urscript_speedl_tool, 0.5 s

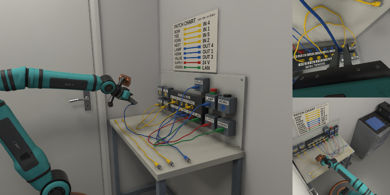R -85 245 1211, 59 58 56, -68 -1 73, 12. Camera 406, -1 18 98, 100 3 0

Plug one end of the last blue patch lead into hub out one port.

speedl(in_tool([-0.109, -0.068, 0.198, 0.38, 0.03, 0.26]), a=5)
rq_move(255)
